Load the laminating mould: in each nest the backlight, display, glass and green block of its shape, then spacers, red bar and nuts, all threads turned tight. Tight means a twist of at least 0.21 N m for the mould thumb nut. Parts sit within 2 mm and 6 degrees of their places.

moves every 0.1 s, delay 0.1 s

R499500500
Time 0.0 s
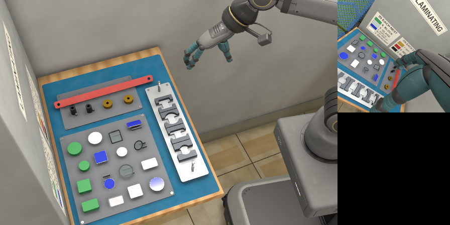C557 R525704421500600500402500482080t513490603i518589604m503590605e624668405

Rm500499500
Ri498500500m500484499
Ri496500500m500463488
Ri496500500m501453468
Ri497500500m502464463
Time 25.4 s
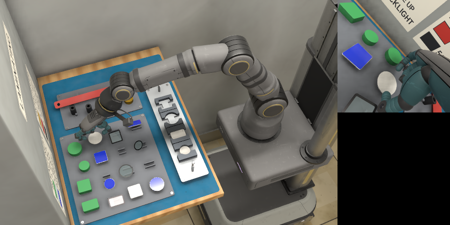C557 R446786416500600500406500467030t513510591i513569591m505536562e545724443

R500507501
R500505501
hold
R500501500
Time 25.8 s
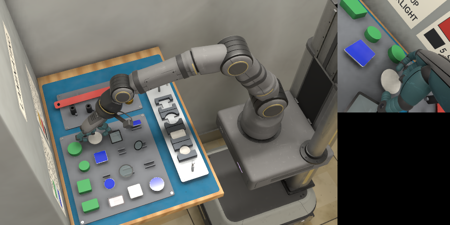C557 R446788416501600500406501467030t513510591i513569591m505536562e544724443

hold
Rt500505500i500495500
hold
Ri500495500
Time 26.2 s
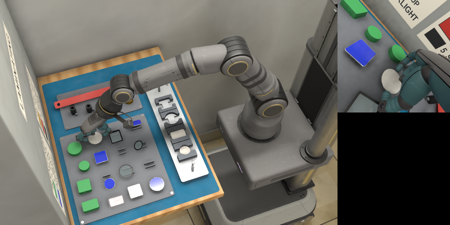C557 R446788416501600500406501467025t513513591i513565591m505536562e544724443

Rt501504500i501496500
Rt500500499i500499500
Rt500502499i500497499m500500498
Rm500500497
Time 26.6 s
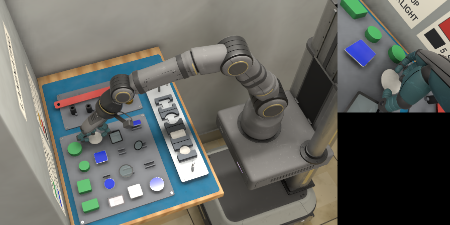C557 R446788416501600500406501467023t513514590i513564591m505536562e544724443

Rt500503500i500496499
Rm500500497
Rt500504500m500500497
hold
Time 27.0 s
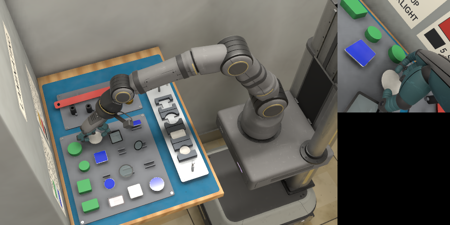C557 R446787416501600500406501467023t513514591i514563591m505537558e544724443

Rm500500497
hold
R500495500
R500489501
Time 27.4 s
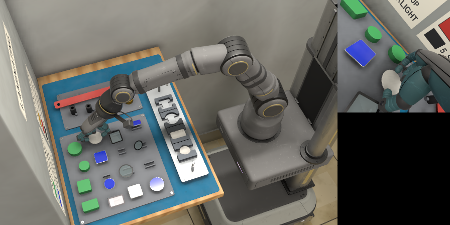C557 R446787416501600500406501467023t513514591i514563591m505537555e544724443

R505478502m500501499
R514471504
R532475508
R548483513
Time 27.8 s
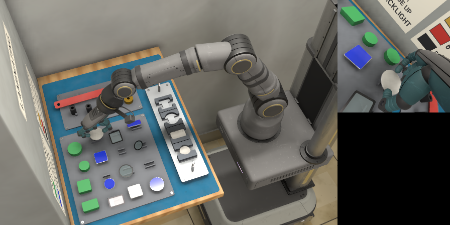C557 R450780417501600500406501467023t513515591i514563591m505537554e549721444

R560492516
R565497518
R568500518
R568500518500500500500
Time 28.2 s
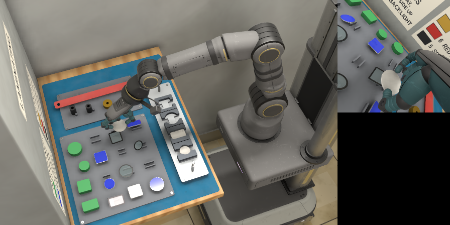C557 R470778423500600500406500467023t513515591i514563591m505538554e569715448

R568500518
R567501518
R563503517e565511506
R556505515
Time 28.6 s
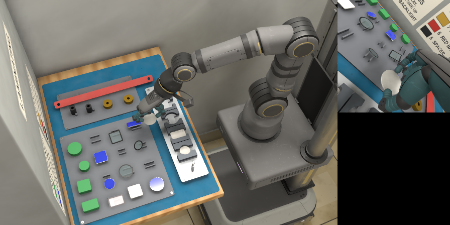C557 R492778428499600499406499467023t513515591i514563591m505538554e592716452

R541508511
R526511507
R513509504
hold
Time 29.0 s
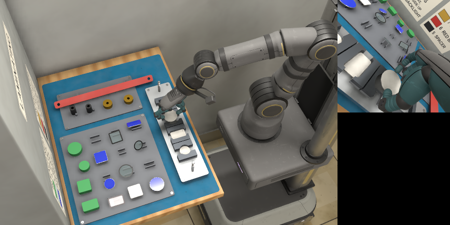C557 R503781431500600500406500467023t513515591i514563591m505538554e603719452

hold
hold
R499500500
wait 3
R498500500
hold
hold
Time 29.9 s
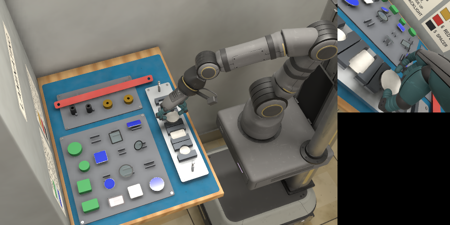C557 R503781432500600500406500467023t513515591i514563591m505538554e603719452

hold
R499502500
R499505500
R499508500
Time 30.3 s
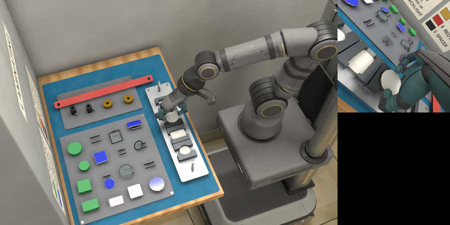C557 R503782431500600500406500467023t513515591i514563591m505538554e603719452

R499510500
R499509500
R500508500
hold
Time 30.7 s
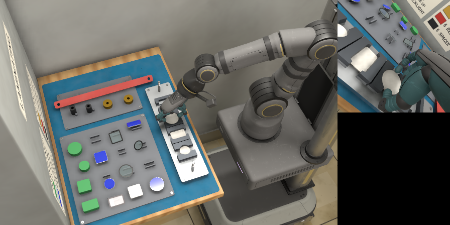C557 R503785431500600500406500467023t513515591i514563591m505538554e602719453

Rt501504499
R499501500
hold
hold
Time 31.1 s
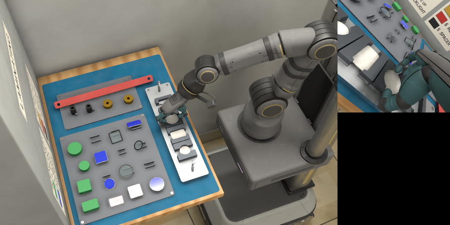C557 R503785431500600500406500467023t513515591i513563591m505538554e602719453

hold
Rt500502500i500498500
Rt499500500i500499500
Rt500499500i500501500
Rt500498500i500502500
Rt500497500i500503500
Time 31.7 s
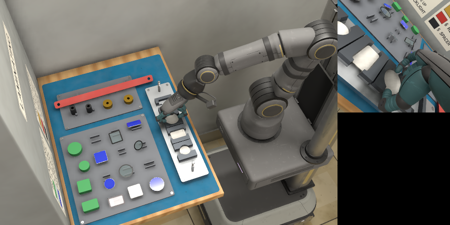C557 R503785431500600500406500467024t513514591i513564591m505538554e602719453

hold
Ri500502500m500499504
Rm500499506
Rm500499506
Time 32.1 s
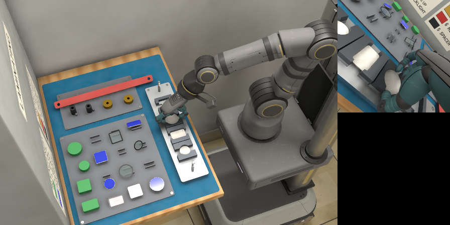C557 R503785431500600500406500467027t513511591i513566591m505536558e602719453

Rm500500504
hold
R499499500
R499495500m500500501
R499489500
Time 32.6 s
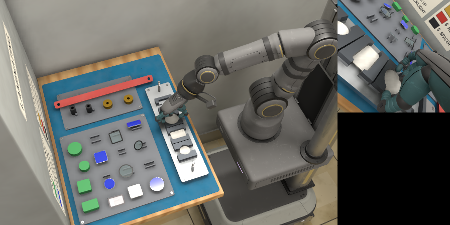C557 R503785431500600500406500467027t513511591i513567591m505536562e602719453

R497484495500498500500
R493482486500495500500
R490485479500490500500t500502499i500499500
R489490478500484500500
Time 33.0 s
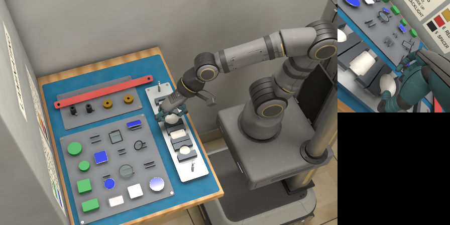C557 R502780429500600500407500464027t513511591i513567591m505536562e601718453

R489496478500479500500
R488498476500476500500
R487499473500475500500
R486500470500474500500
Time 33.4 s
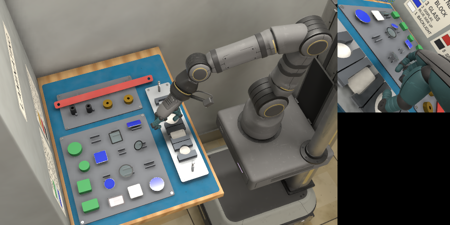C557 R499779421500600500417500444025t513513590i513566591m505536562e592716455

R485500469500474500500
R485500468500475500500
R484500468499475500500
R485500468499475500500
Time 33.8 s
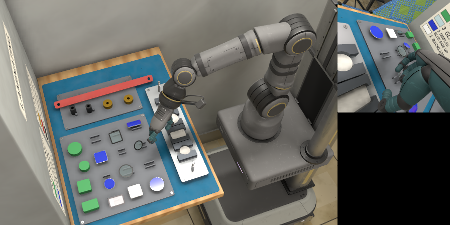C557 R494779411500600501437501422025t513513590i513566591m505536562e580714452

R485500468499475500500
R485500468500475500500
R485500468500475500500
R485500467500475500500
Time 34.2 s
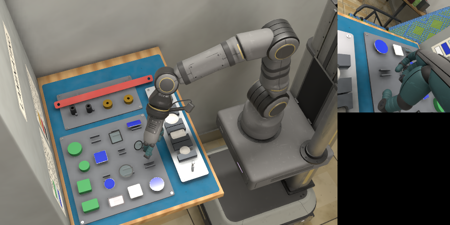C557 R489779400500600501462501408025t513513590i513566591m505536562e568715446

R485500467499474500500
R485500468499475500500
R485500469499475500500
R485500469499475500500
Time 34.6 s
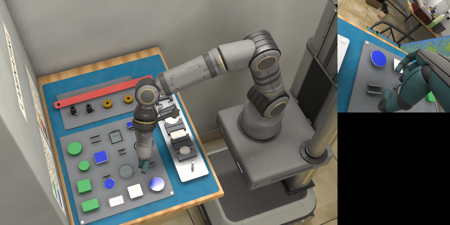C557 R485779389500600501490501401025t513513590i513566591m505536562e556719439

R487501472499475500500
R489501476500475500500
R490502479500477500500
R489505478500481500500
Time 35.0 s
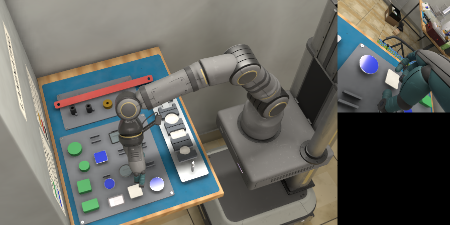C557 R481779380500600501518501402025t513513590i513566591m505536562e544726433

R490509479499487500500
R492514484
R495513490499497500500
R497509496
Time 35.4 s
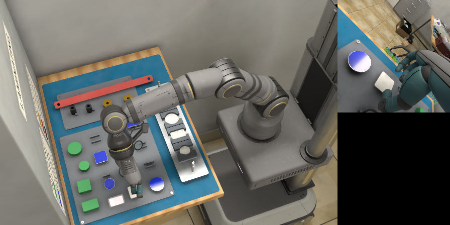C557 R478782374501600500533500405025t513513590i513566591m505536562e537733429

R499504499
hold
hold
hold
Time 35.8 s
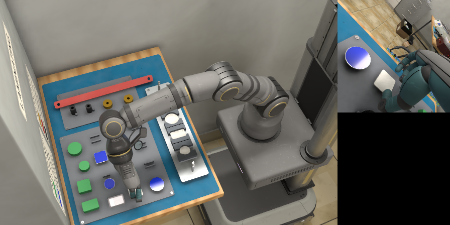C557 R477784373500600500533500406025t513513590i513566591m505536562e537733429

hold
hold
R500499501
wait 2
R501503501501500501500
R501507501501500502500
R501509501
R500509501
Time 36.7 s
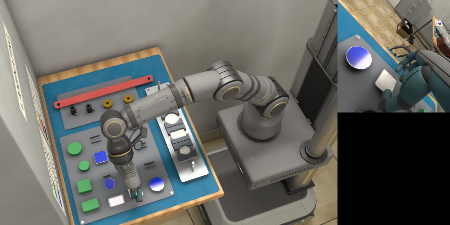C557 R477785373499600501533501406025t513513590i513566591m505536562e537733429

R500507501
R500505500
hold
hold
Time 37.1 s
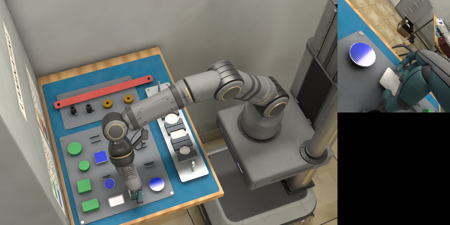C557 R478787373499600501533501406025t513513590i513566591m505536562e537733429

hold
Rt500502500i500497500
Rt500504500i500495500
hold
Rt501503500i501495500
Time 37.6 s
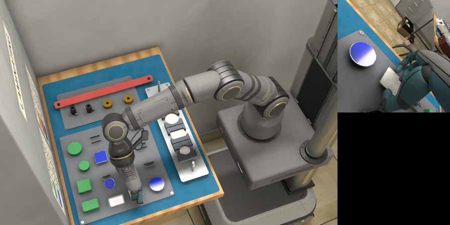C557 R478788373499600501533501406021t513516590i514562591m505536562e537733429

hold
Rt500498500i500499500
Rt499500500i500498499m500500498
Rt499502500i500497499m500500497
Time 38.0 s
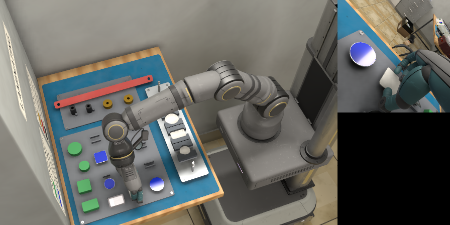C557 R478787373499600501533501406020t513515590i514560591m505536562e537733429

Rt500503499i500496499
Rt501504499i501496499m500500497
Ri501495499m500500497
hold
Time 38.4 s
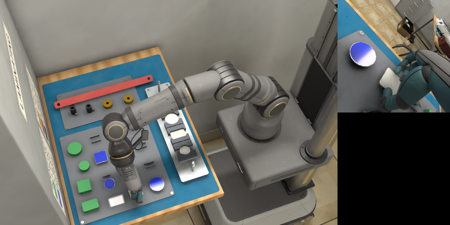C557 R478787373499600501533501406019t514516591i514560591m505536558e537733429

Rm500500497
hold
hold
R500495501
R500488502
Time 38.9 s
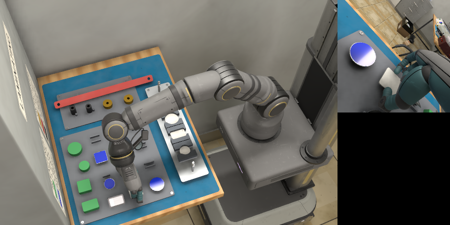C557 R478787373499600501533501406019t514517591i514560592m505536555e537733429

R501478507
R503471513500502501500
R505475518500507500500
R506484522500514500500
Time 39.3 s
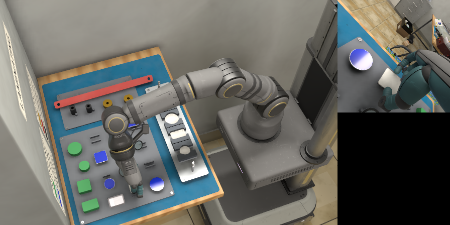C557 R478780376498600501531501405019t514517591i514560592m505536555e540730431

R507493525500519500500
R509496529500522500500
R510498533500524500500
R511499536500524500500
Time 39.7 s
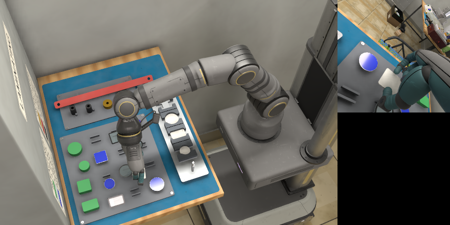C557 R481778385498600501508501400019t514517591i514560592m505536555e550722437

R511500538500524500500
R511500539500524500500
R511500539500524499500
R511499539500524499500
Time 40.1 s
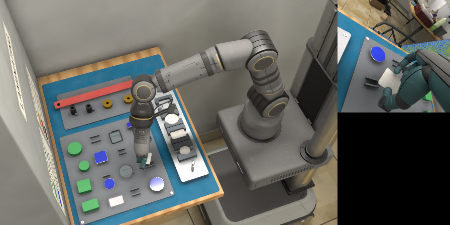C557 R485778398499600501481501402019t514517591i514560592m505536555e562717443

R511499539500524500500
R511500539500524500500
R511500539500524500500
R511500539500524500500
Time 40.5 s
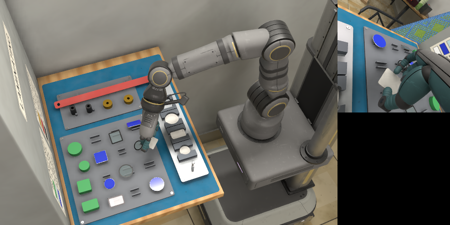C557 R488778410499600501455501411019t514517591i514560592m505536555e573714449

R511499539500524500500
R511499538500524500500
R511500538500524500500
R511500538500524499500
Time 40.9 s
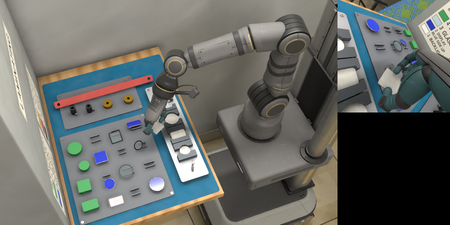C557 R492778423499600501432500427019t514517591i514560592m505536555e584715454

R511500538500524499500
R510500537500524500500
R509500532500524500500
R507500527500523500500
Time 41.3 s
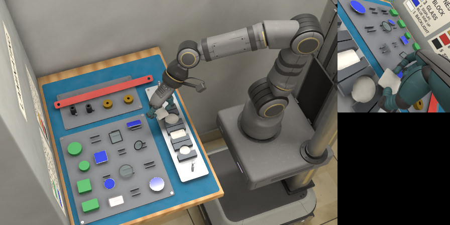C557 R495778435499600500415500448019t514517591i514560592m505536555e593716455

R506502525500520500500
R506504525500515500500
R506508521500509500500
R504510516
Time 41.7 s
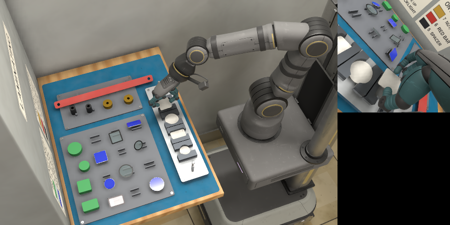C557 R498779443499600500406499465019t514517591i514560592m505536555e598717453

R502509509
hold
Rt499503499m500501499
hold
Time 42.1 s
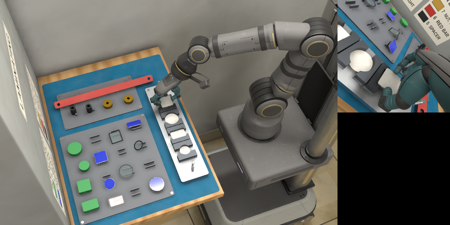C557 R498781445499600500406500466019t514517591i514560592m505537555e599718453

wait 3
R499500500
hold
hold
R498502500500501500500
R498504500500502500500
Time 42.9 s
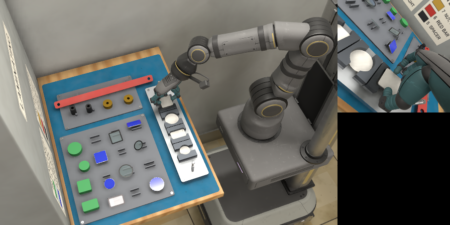C557 R498781445499600500406500466019t513517591i514560592m505537554e598718453

R498508500
R499510500
R499510500
R499508500
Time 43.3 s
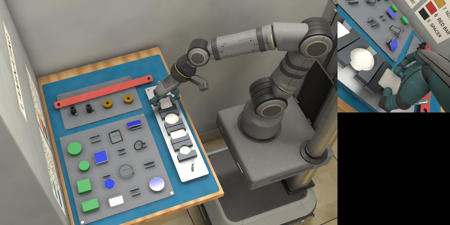C557 R498784445499600500405500468019t513517591i514560592m505537554e598717453

R499505500
hold
hold
hold
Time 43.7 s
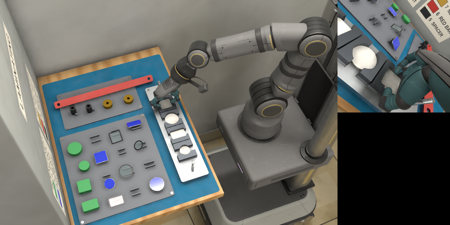C557 R498785445499600500405500468019t513517591i514560592m505537554e597717453

Rt499502499i500496499
Rt500501500i500499500
Rt500499500i500501500
Rt500498500i500502500
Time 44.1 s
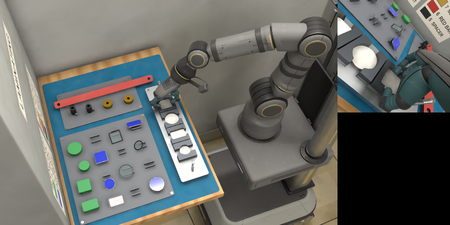C557 R498785445499600500405500468020t513516591i514560592m505537554e597717453

Rt500497500i500503500
Rt500498500i500504500m500499503
Rm500500505
Ri499501499m500499506
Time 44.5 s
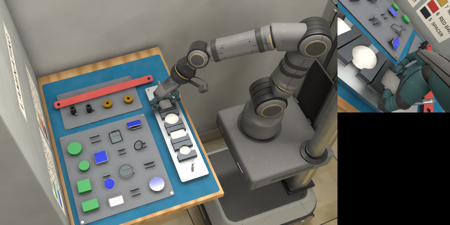C557 R498785445499600500405500468024t513514591i514564592m505537557e597717453

Rm500500505
hold
Rt500501499m500500502
hold
R499499500
R499493500
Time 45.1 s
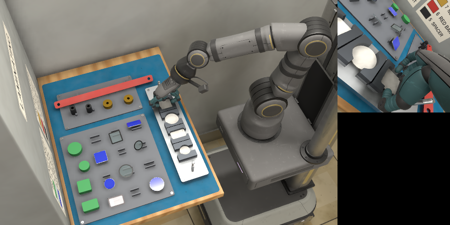C557 R498785445499600500405500468023t513515590i513564591m505536562e597717453

R498486497
R491482485502500500500
R482483470503500500500
R473488454505500501500t500502500i500498500m500500499
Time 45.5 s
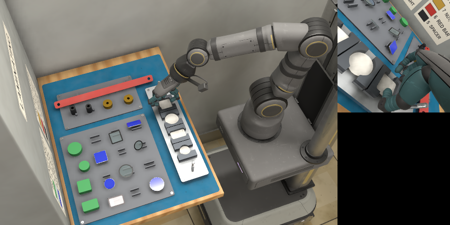C557 R496780442499600502405500468023t513515590i513564591m505536562e596717452

R467494444506500502500t500501500i500499500m500500501
R465498439507500503500t500502500i500498500m499500500
R464500437507499503500t500500501i500500501m500500501
R463500436507499503500
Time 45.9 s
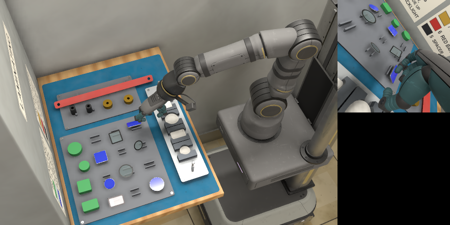C557 R485779423497599510405501468020t513516590i514562591m505536562e584714448

R463500436507499503500t500499500i500501500
R463500436507500503500
R464500436506500503500
R463500437506500503500
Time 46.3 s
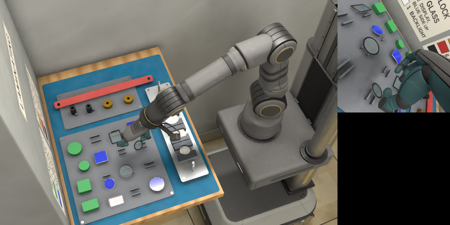C557 R473779402495598519405501467022t513515590i514563591m505536563e565716445

R464501438507500503500
R465506442507500503500
R470511450506500503500
R479516467504500502500
